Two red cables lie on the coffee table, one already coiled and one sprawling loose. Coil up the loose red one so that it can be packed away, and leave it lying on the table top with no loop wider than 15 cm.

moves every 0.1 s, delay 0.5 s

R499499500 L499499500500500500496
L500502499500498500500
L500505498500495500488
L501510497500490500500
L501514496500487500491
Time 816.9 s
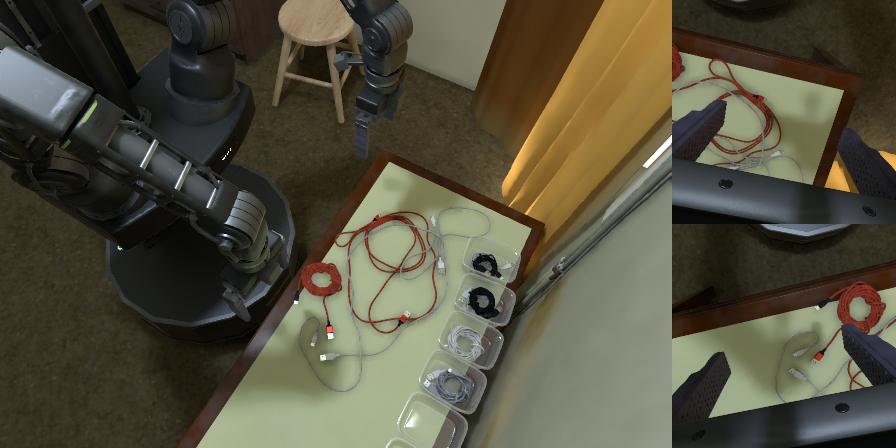C561 R466709332500600500552500586110e404587349 L522698416500600500552500586110e467588465

L501517494500485499500
L501518493500483499490
L501519494500482500500
L502519494500482500490
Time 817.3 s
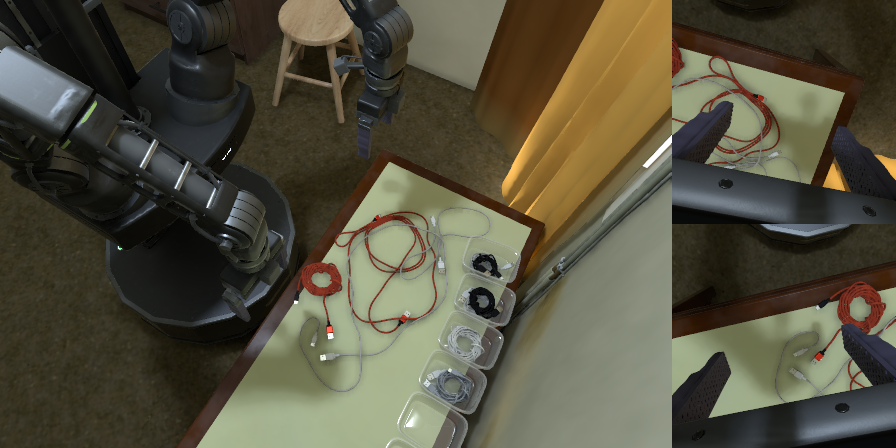C561 R466709332500600500552500586110e404587349 L522701415500600500544500590098e469589463

L502519493500482499500
L501519494499482499491
L501519494499483500500
L501519494500483500490
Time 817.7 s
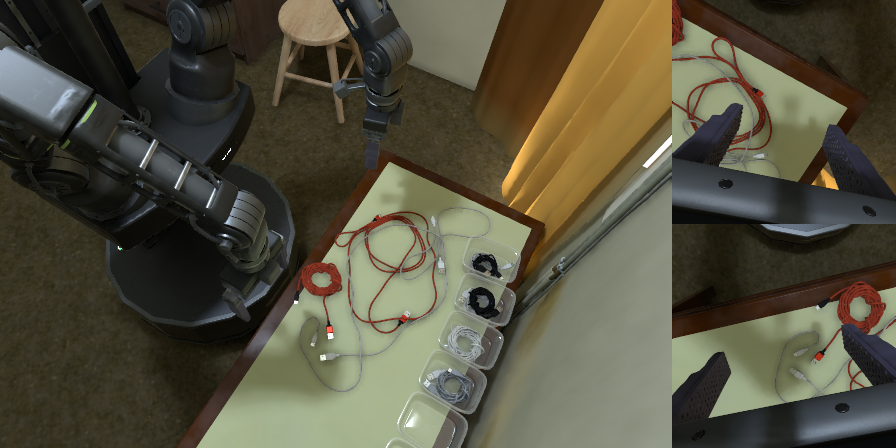C561 R466709332500600500552500586110e404587349 L523709412500600501520500598080e473591458

L501519493500482499500
L502519493500482499490
L502519494500482500500
L502519494499483500490
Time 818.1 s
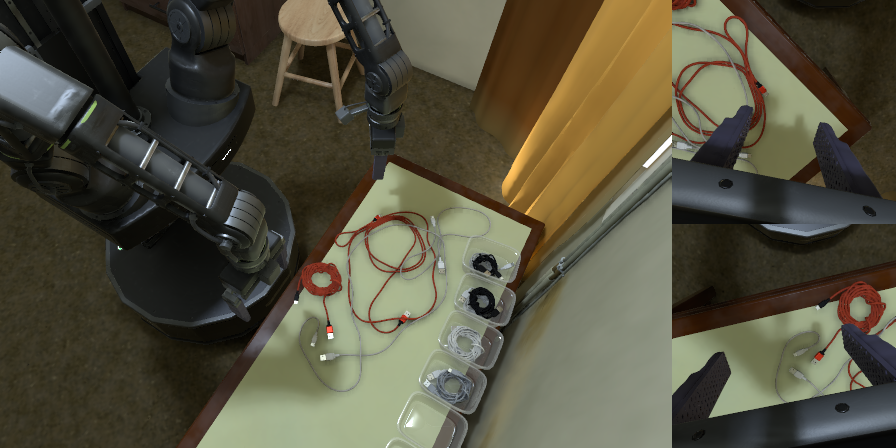C561 R466709332500600500552500586110e404587349 L524718409500600500493500600062e478594452

L501519493499483499500
L501518494500482499490
L502518493500482500500
L502519494500483500493
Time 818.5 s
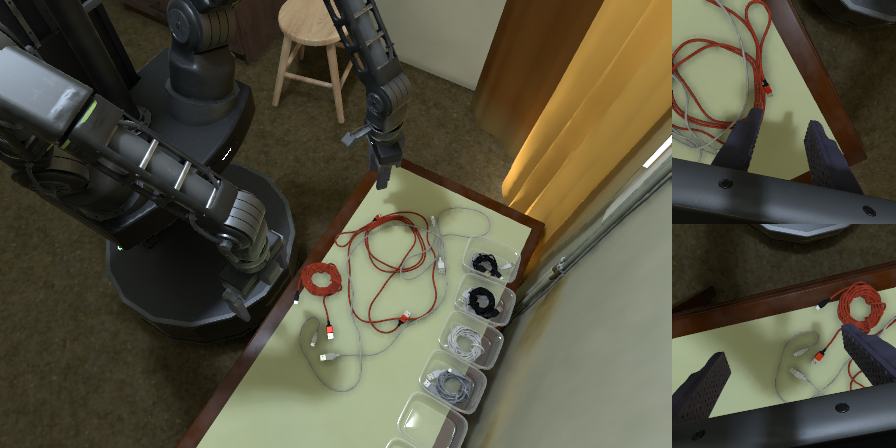C561 R466709332500600500552500586110e404587349 L525727406500600501466499594043e481598445

L501520495500484499500
L501520495500486499500
L501520496499491500500
L500522498499495500500
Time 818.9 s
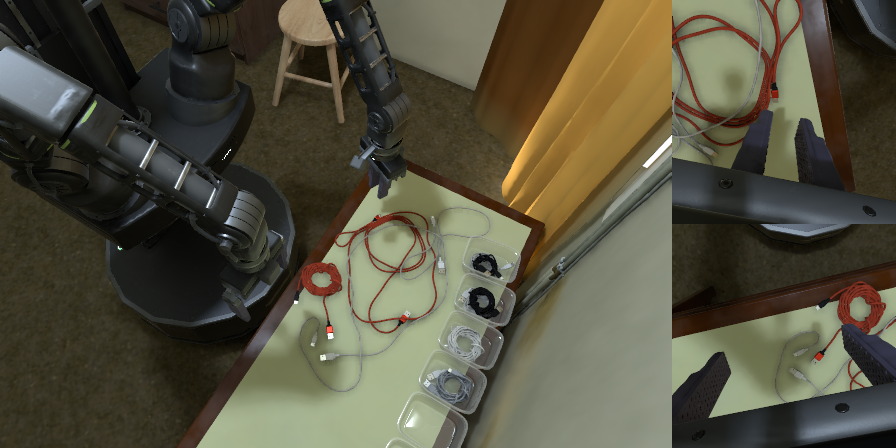C561 R466709332500600500552500586110e404587349 L526736403500600500442499581024e485603438

L500523500
L500521500500499499500
L499515500
hold
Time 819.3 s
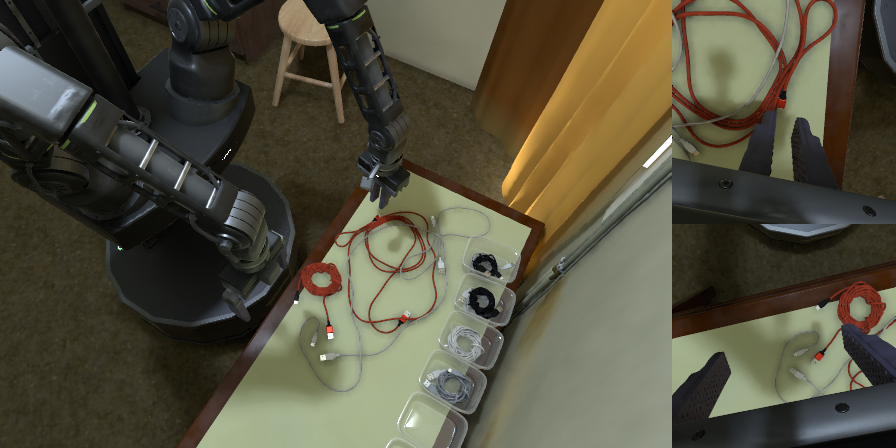C561 R466709332500600500552500586110e404587349 L527745401500600500426499568018e488609432

hold
hold
hold
hold
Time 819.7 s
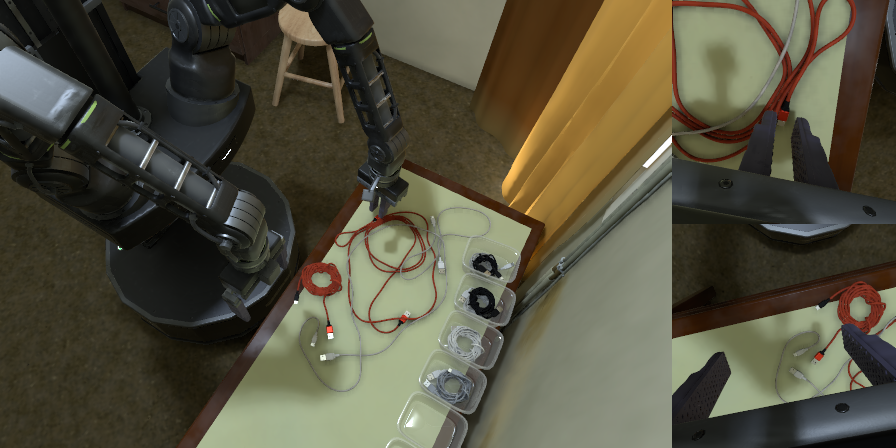C561 R466709332500600500552500586110e404587349 L527754401500600500425500566018e491615428

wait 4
L500500500
L500502500
L500504500
L500505500
L500505500
L500504500
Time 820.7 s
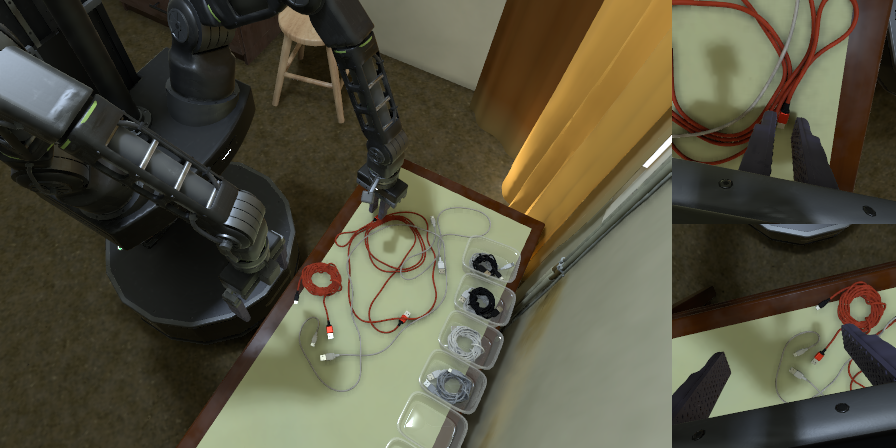C561 R466709332500600500552500586110e404587349 L527754401500600500425500566018e491615428

L499504500
L499505501
L499505501
L499505500
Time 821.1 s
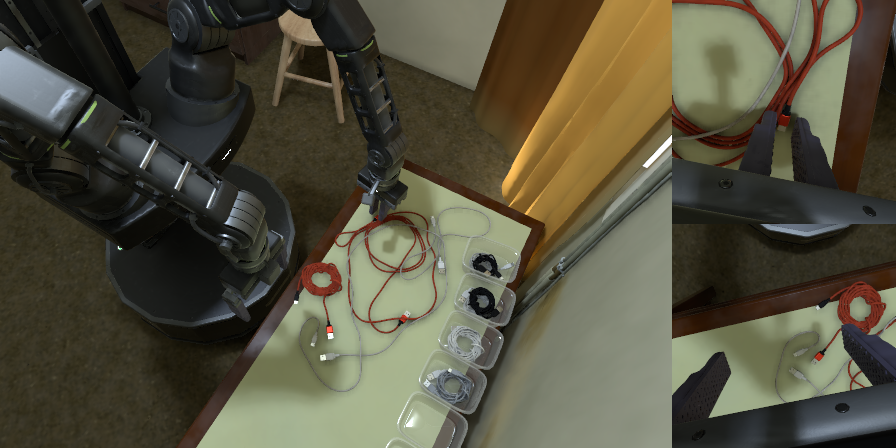C561 R466709332500600500552500586110e404587349 L527757400500600500425500566018e492617427

L500505500
L500506500
L500499500
hold
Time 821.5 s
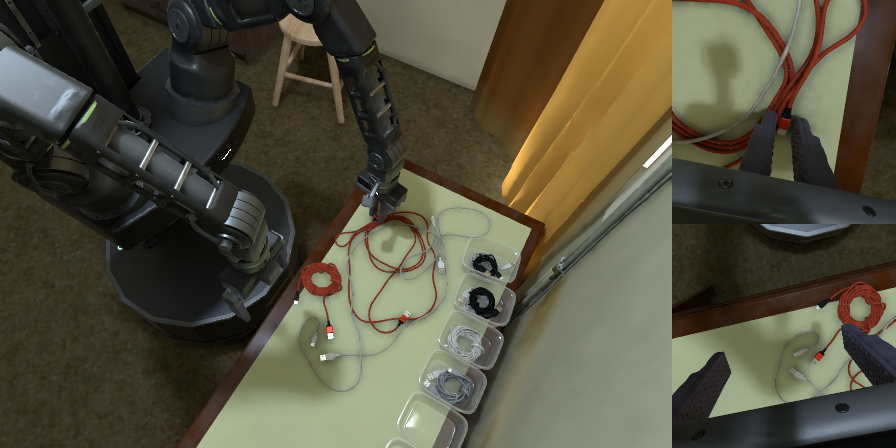C561 R466709332500600500552500586110e404587349 L527759401500600500425500566018e492618427

hold
hold
hold
hold
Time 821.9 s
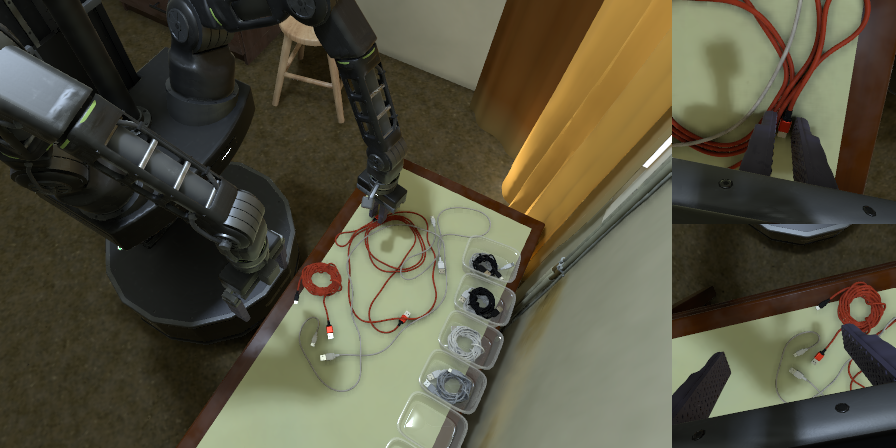C561 R466709332500600500552500586110e404587349 L527759400500600500425500566018e493618427

L499499500500500500482
hold
hold
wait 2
L500500501
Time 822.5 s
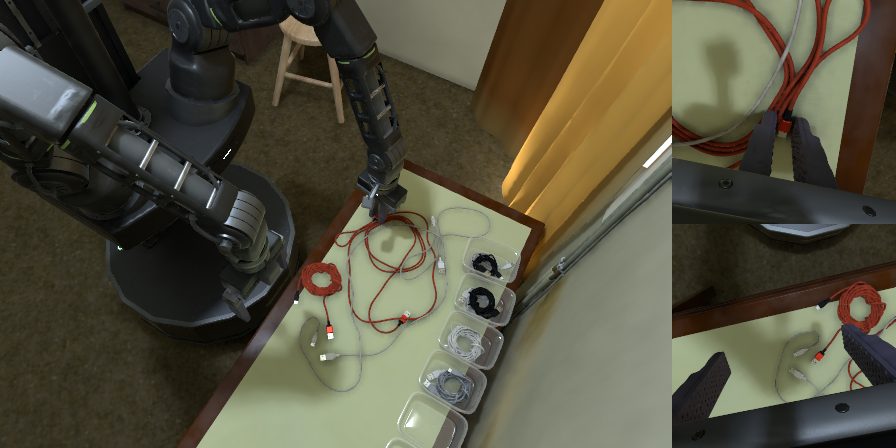C561 R466709332500600500552500586110e404587349 L527760400500600500425500566018e493619426

hold
hold
L499499500500500500514
hold
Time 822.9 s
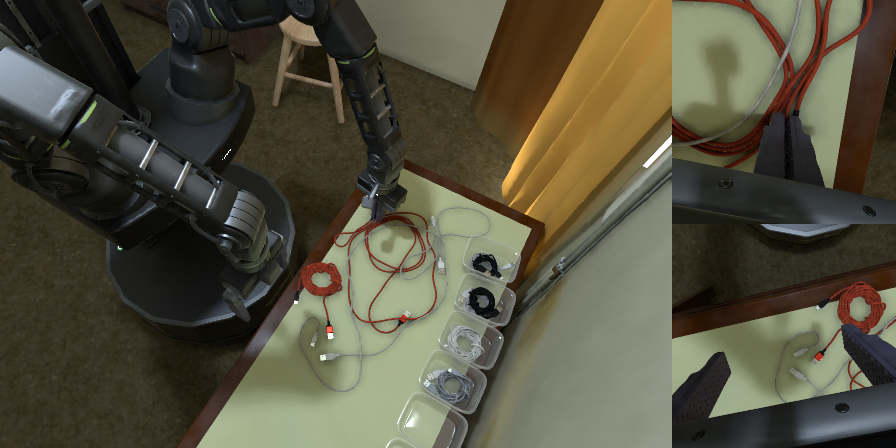C561 R466709332500600500552500586110e404587349 L527760400500600500425500566003e492619426

L500497500
L500494500
L499492501
L497493504
L496494506
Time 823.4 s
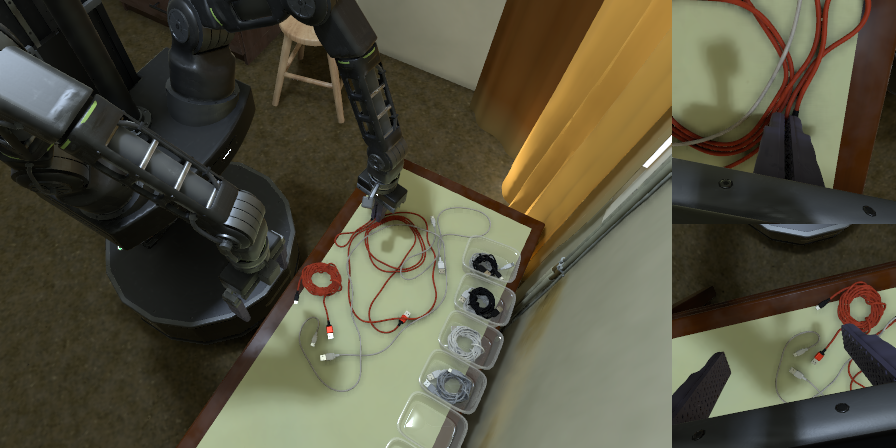C561 R466709332500600500552500586110e404587349 L527760400500600500425500566003e493619427

L497496504
hold
hold
hold
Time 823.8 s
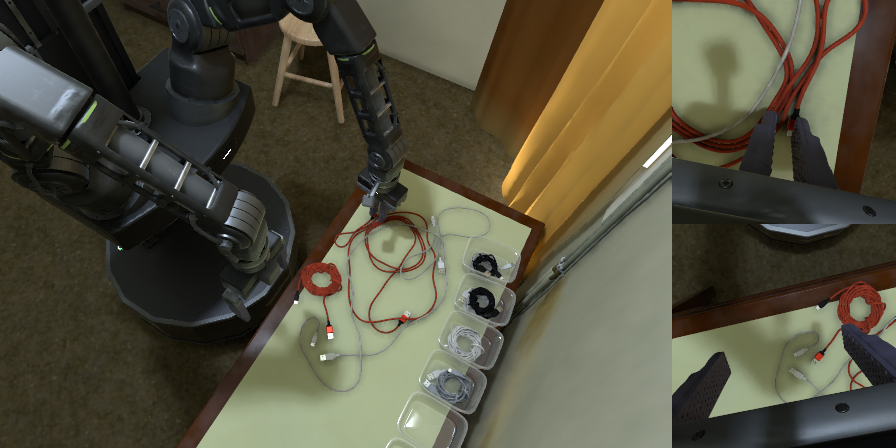C561 R466709332500600500552500586110e404587349 L527757401500600500425500566017e492616428

L500500501
L500501503
L500502505
L500503504
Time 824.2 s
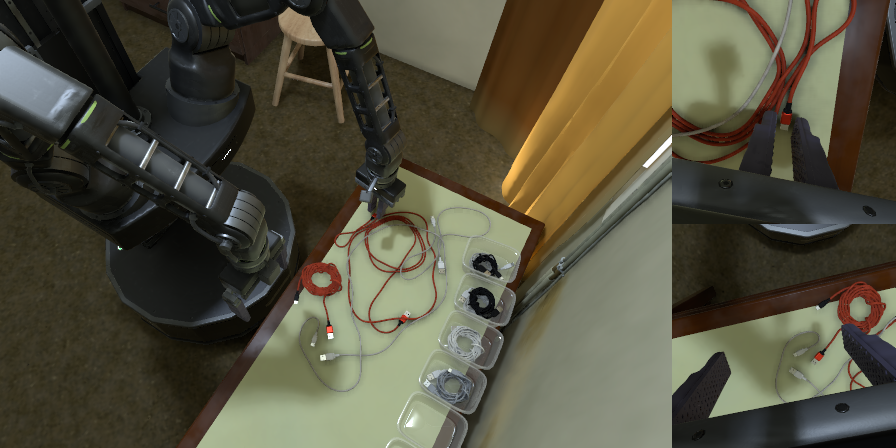C561 R466709332500600500552500586110e404587349 L526756402500600500425500566017e491615428

L500504501
L500504500
L500504500
L500504500
L499504500
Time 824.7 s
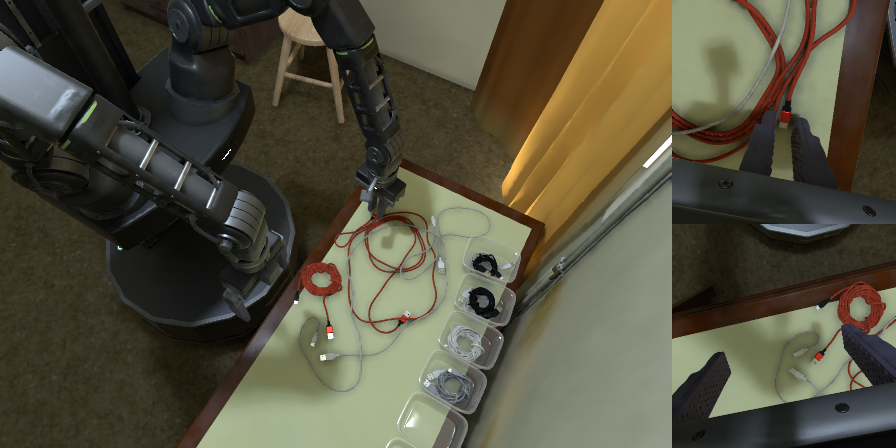C561 R466709332500600500552500586110e404587349 L526757403500600500425500566017e492616429

L499504501
L500504501
L500499500
hold
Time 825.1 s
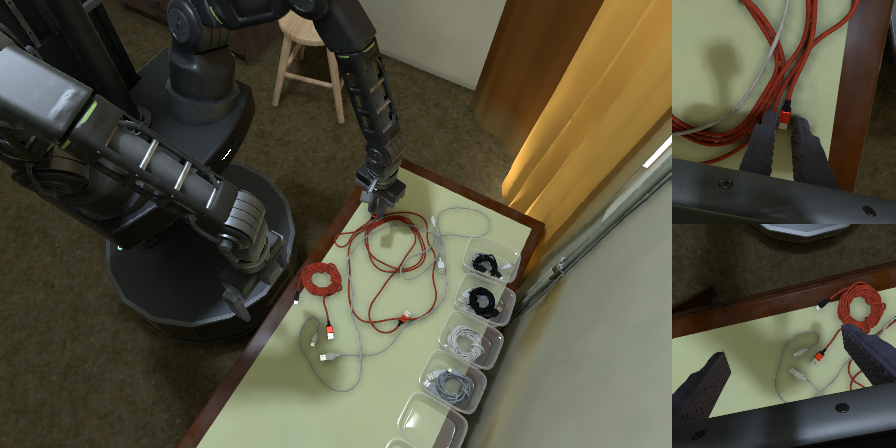C561 R466709332500600500552500586110e404587349 L526759403500600500425500566017e493618428

hold
L499500501
hold
hold
